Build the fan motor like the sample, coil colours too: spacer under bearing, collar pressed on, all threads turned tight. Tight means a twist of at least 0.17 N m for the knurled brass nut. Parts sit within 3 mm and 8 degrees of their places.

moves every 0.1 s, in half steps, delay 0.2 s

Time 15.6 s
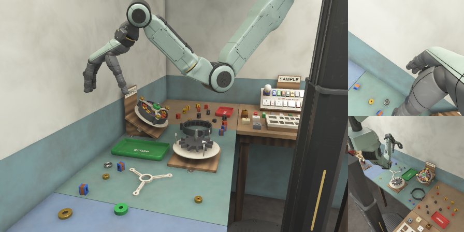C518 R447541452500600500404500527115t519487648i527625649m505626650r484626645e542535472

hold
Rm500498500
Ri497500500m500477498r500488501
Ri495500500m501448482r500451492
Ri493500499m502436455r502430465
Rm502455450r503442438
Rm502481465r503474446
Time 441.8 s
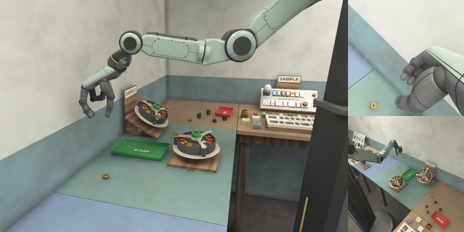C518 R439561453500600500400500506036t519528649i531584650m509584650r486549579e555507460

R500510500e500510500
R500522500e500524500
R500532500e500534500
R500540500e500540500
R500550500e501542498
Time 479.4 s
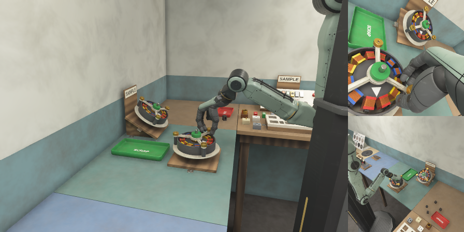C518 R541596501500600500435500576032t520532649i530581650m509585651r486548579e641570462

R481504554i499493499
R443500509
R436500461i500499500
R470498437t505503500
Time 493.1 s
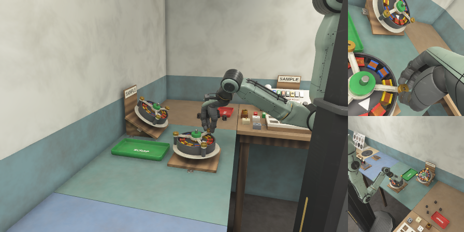C518 R542597506500600500467500594012t517538648i532569649m508571649r486552567e635571463

hold
R500500500500500500500
Rt512528489
hold
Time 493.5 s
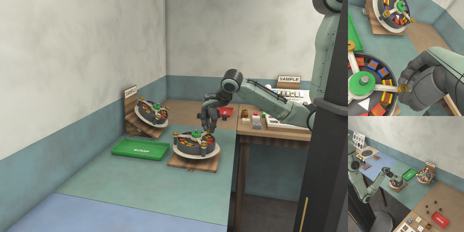C518 R542597506500600499467501594012t517538648i532569649m508571649r486552567e635571463

hold
Rt507518495i498492497m499491496
Rt500503499i500499499m500498499
Rt499500500i500501500m500501500
Rt499499500
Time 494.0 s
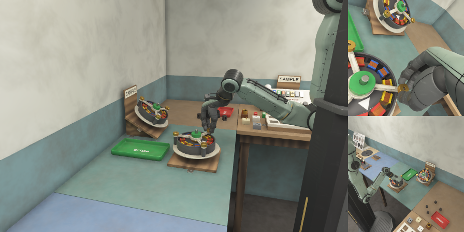C518 R542597506500600500466500594014t518538648i532569649m508571649r486552567e635571463

Ri499501500m500501500
Rt500500499
Rt500497500i500504500m500504500
Rt502493500i500511500m500509500r500498505
Ri499512500m500510500r500497507
Rt502497500i499506500m500505500r500498509
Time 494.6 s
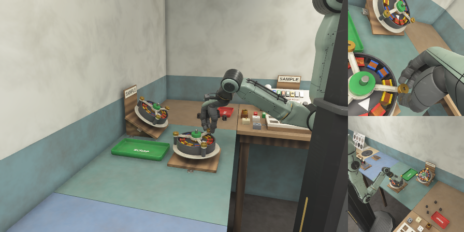C518 R542597506500600499467501594021t517534648i532574650m508575650r486551567e635571463

Rt501501500r500499507
Ri500498500m500499500r500500505
hold
hold
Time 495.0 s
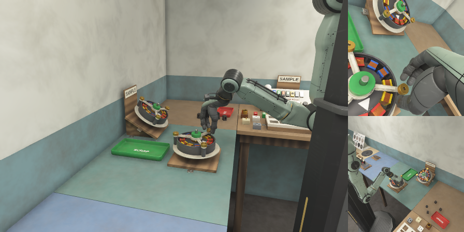C518 R542597506500600499467501594033t519530648i531582650m508582650r486548578e635571463

R500500500500496500500r500500501
R499498502500482500500
R499496502500466500500
R500498500500450500500
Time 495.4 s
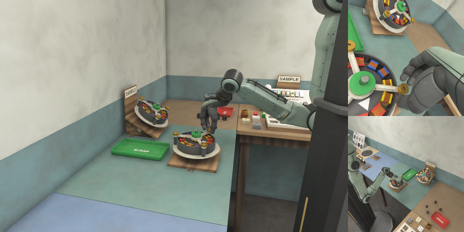C518 R542597506500600499464501593031t519531648i531581650m508581650r486549580e636571463

R501500498502440501500
R502500501500438503500
R502500501499440502500
R499498502499456502500
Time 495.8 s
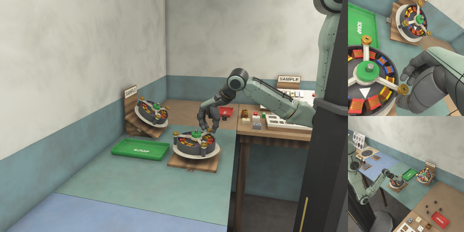C518 R542597506501600500435500576031t519531648i531581650m508581650r486549580e641570461

R500500500502480501500
R500500500
R500500500500500500500
hold
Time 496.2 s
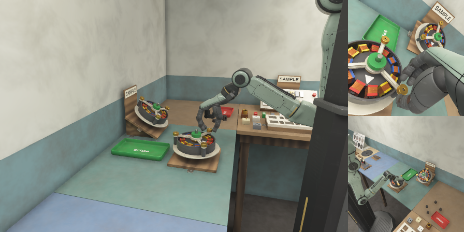C518 R542597506500600500414500551031t519531648i531581650m508581650r486549580e642570459

hold
hold
hold
R501502498
hold
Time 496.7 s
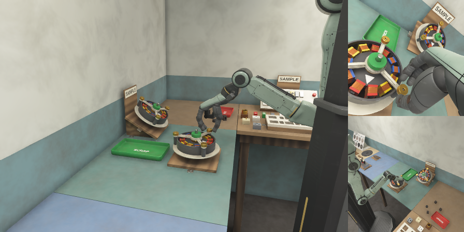C518 R542597506500600500414500551031t519531648i531581650m508581650r486549580e642570459

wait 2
Rt500502500i500498500m500497500
Rt500503500i500496500m500496500
Rm500495500
Rt500503500i500496500m500495500
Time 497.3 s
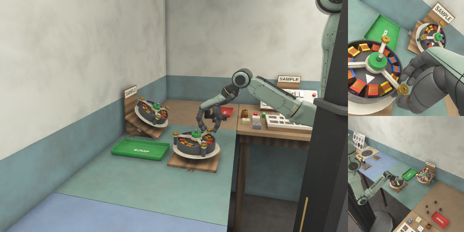C518 R542597506500600500414500551029t519532648i531580650m508580650r486549580e642570459

Ri500496500m500495500
Rt500503500i500496500m500495500
Rt500498500i500496500m500495500
Ri500496500m500495500
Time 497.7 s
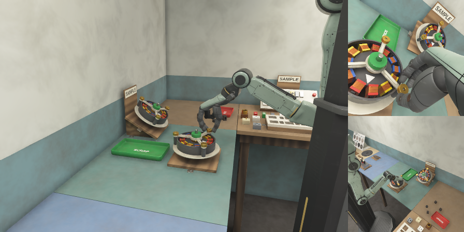C518 R542597506500600500414500551021t519534648i531575650m508573650r486549580e642570459

Ri500496500m500501500
Rt500501500i499500500m500499499
Rt501512498i499496499m499494498r500500498
Rt502521495i498492497m499489496r500500496
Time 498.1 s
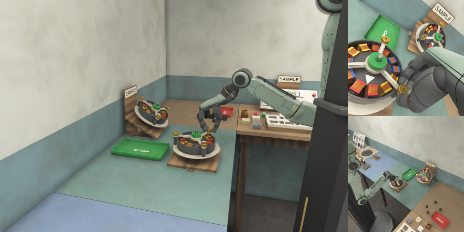C518 R542597506500600500414500551020t519532648i531571650m508571650r486549580e642570459

R500500500500512500500t502517495m499491496
R500500500500536500500t502519494i498490496m500490495r500500496
R500500500500554500500r500500497
R500500500500562500500i498491497r500500497
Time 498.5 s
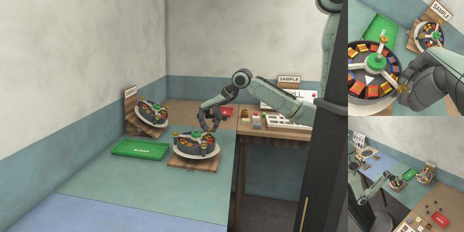C518 R542597506500600500421500562015t518536648i531570649m508570650r486549575e643570459

R500500500500564500500t506519495m499488495r500501497
R500500500500566500500t508519495i499493498r500501497
R500498500500548500500t509521494i499492497m498486494r500501497
R500498500500520497500t508522493r500501497
